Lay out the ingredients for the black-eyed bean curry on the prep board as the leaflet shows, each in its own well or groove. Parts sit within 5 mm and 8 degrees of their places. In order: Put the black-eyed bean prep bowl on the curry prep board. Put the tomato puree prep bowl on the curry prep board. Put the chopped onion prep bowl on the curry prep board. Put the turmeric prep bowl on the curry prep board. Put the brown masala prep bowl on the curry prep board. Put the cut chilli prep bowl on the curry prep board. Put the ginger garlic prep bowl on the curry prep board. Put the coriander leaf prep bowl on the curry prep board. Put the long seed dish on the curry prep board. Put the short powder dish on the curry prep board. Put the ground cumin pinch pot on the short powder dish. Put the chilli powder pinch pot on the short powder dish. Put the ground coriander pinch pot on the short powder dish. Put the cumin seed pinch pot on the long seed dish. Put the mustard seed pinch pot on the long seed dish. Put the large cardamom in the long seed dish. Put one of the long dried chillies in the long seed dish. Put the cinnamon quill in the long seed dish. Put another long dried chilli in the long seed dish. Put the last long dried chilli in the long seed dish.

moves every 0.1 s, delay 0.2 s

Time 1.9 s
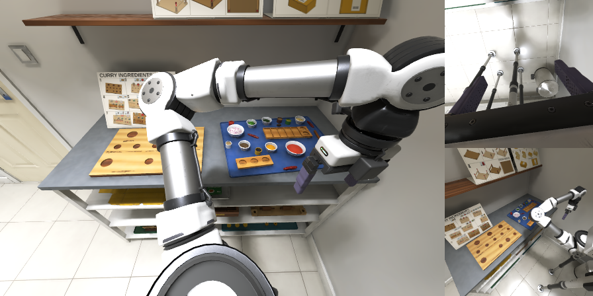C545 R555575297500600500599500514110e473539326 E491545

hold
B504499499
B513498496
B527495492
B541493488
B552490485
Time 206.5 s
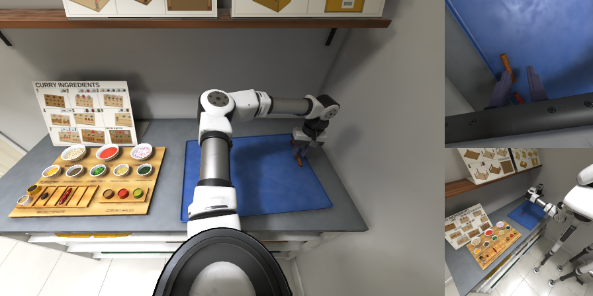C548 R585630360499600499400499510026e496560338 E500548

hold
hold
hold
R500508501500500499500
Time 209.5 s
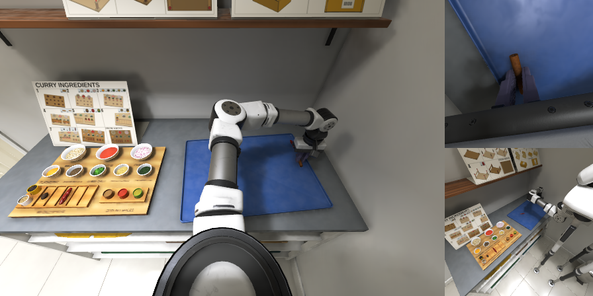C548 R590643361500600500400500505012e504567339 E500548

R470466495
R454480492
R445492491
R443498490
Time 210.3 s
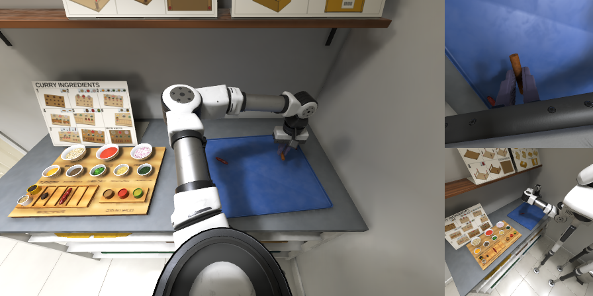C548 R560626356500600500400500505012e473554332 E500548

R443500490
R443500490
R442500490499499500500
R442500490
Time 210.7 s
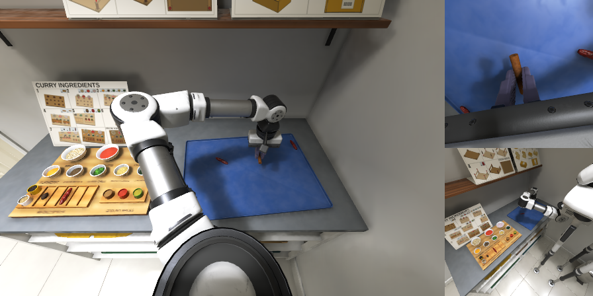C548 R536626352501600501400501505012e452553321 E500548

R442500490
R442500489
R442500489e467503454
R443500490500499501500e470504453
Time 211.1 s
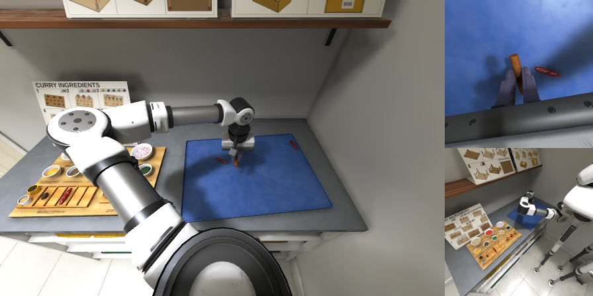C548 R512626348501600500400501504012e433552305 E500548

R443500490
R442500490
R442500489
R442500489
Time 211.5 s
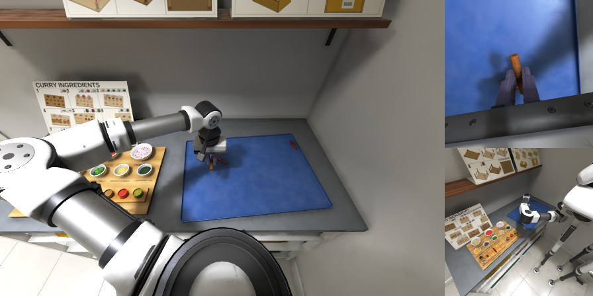C548 R488626344501600501400501503012e421553285 E500548

R442500489499499500500
R442500490
R443501489
R443501489
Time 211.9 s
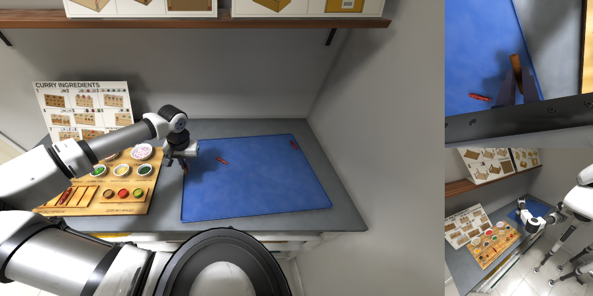C548 R464626340501600500400501502012e414554265 E500548

R442501489
R442501489
R443501489500499501500
R443501489e499509479
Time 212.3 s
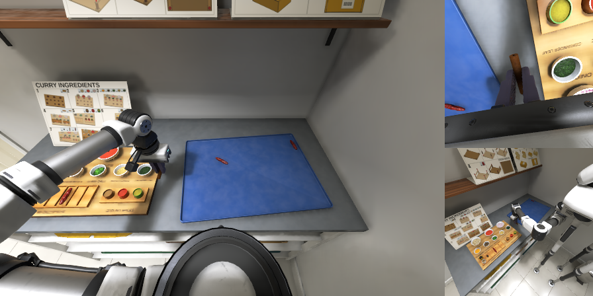C548 R440626336501600500400501502012e412556250 E500548

R443501490e499510484
R443502489e500506488
R443502489500499500500e500505492
R443502489
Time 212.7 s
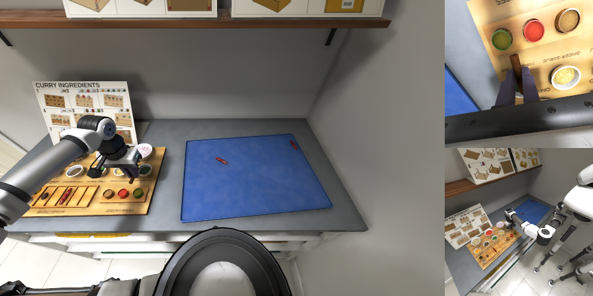C548 R416627332500600500400500501012e412560242 E500548

R443502489
R443503489
R444503490
R444503490
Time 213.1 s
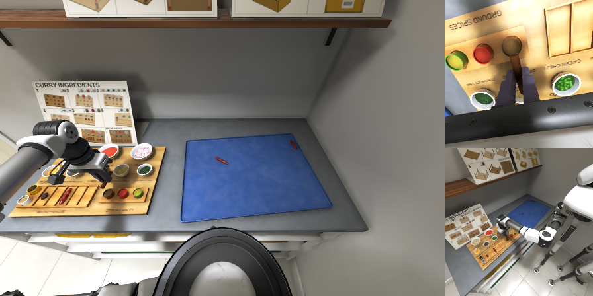C548 R392627328501600500400501500012e412562239 E500548

R444503490499499501500
R444503489
R446503491
R450503491
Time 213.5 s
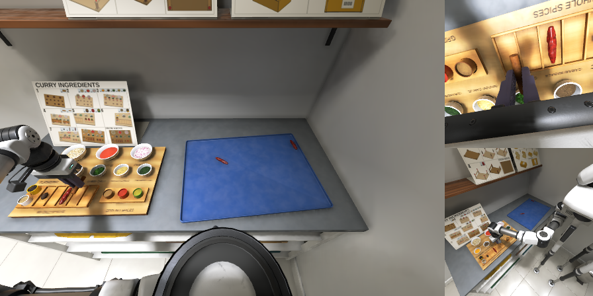C548 R369628323501600500400501500012e411565244 E500548

R461502494
R473501496
R487501499500500500500
hold
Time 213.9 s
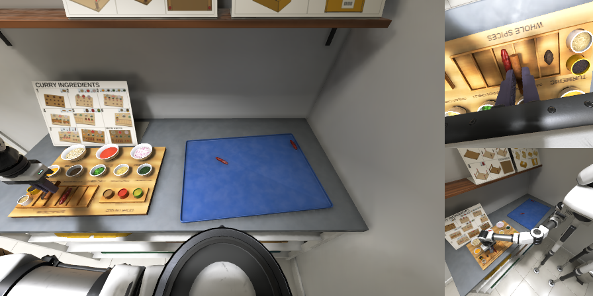C548 R348629320501600500400501499012e410569254 E500548

R500500501
hold
R500501500
R501508500500499501500
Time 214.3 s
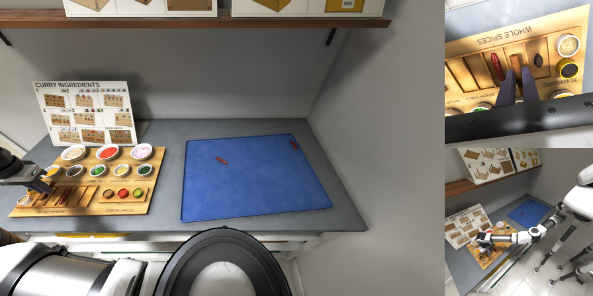C548 R345630319501600500400501500012e411569258 E500548

R501515500
R501518500
R501516500
R501510500
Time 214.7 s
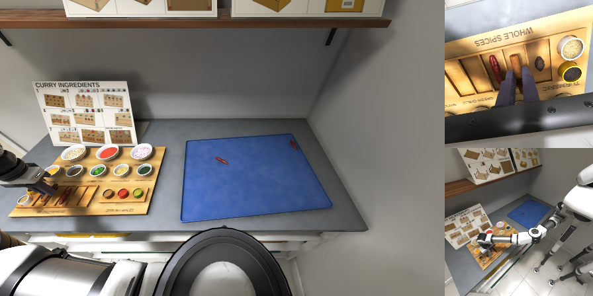C548 R345634319500600500400500499012e410571257 E500548

hold
hold
R500500500500500500510
R500500500500500500509
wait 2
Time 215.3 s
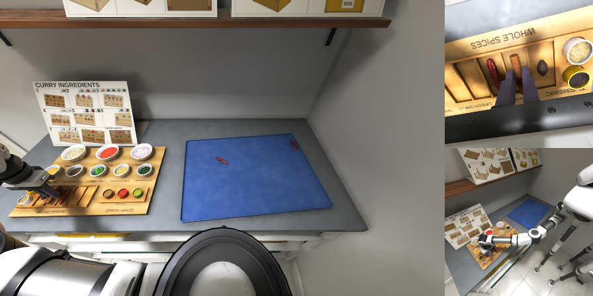C548 R345637319500600500400500499012e410573257 E500548

hold
hold
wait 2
R502489501500499500511
R506479502
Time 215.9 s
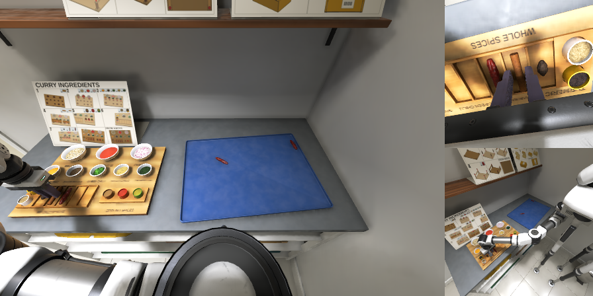C548 R345637319500600500400500499021e410573257 E500548

R520474506501496500500
R535478510501493500500
R547486514500491500500
R553495516500491500500
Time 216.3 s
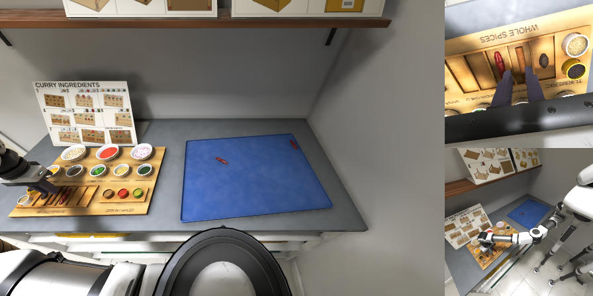C548 R349630320500600500400500496022e410569254 E500548

R556500516500490500500
R557500516500490500500
R557499517500490499500
R557500517500490499500
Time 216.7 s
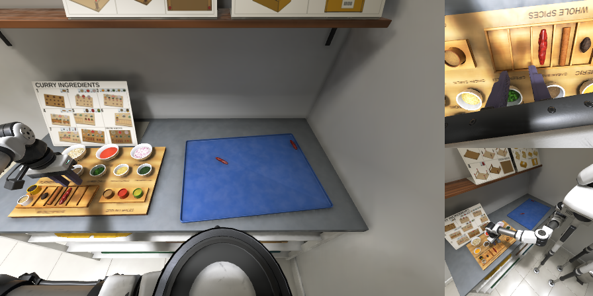C548 R370627326499600500401499483032e411563245 E500548

R557500516500489499500
R557500516500490499500
R557500517500490499500e500497509
R557500517500490500500
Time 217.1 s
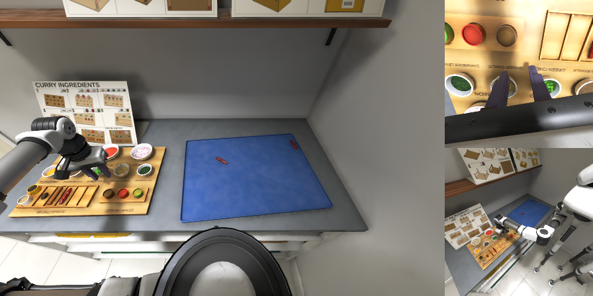C548 R394627332499600500405499468032e412560244 E500548

R557500517500490500500
R556500516500490500500
R556500516500490499500
R556501516501490499500
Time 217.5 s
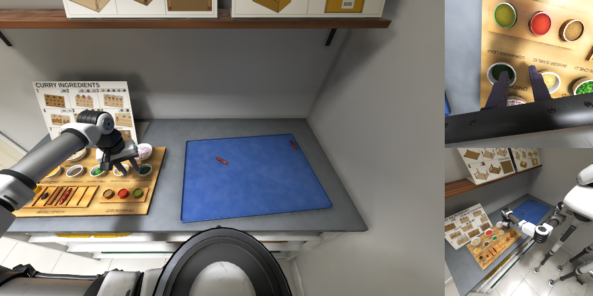C548 R417627339499600500411499455032e412558249 E500548

R557501517501490500500
R557501516500490500500
R557501516500490499500
R556502516500490499500
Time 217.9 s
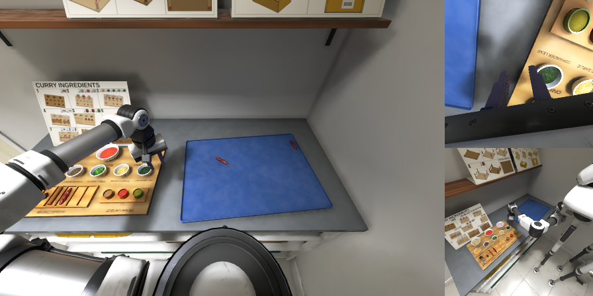C548 R441627345499600500418500443032e413555260 E500548

R556503516500490500500
R557503516500490500500
R557503516500489500500
R556504516500490500500
